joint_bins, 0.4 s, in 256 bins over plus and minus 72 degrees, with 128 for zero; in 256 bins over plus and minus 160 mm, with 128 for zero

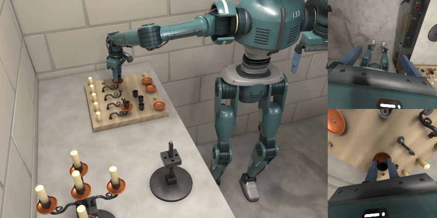R joints 99 65 105 87 88 66 143, -70 -682 960, 1 -6 -100, 90 -43 3, 27. L joints 117 13 -89 85 -64 99 -105, 417 -4 1257, 0 0 -100, 0 -100 0, 110. Torso joints 495. Base. Camera 1214 -563 1780, -77 7 -63, 10 99 -2

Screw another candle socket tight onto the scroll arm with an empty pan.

129 128 128 128 128 128 162 0 128 128 128 128 128 128 128 255 128 128 128 128
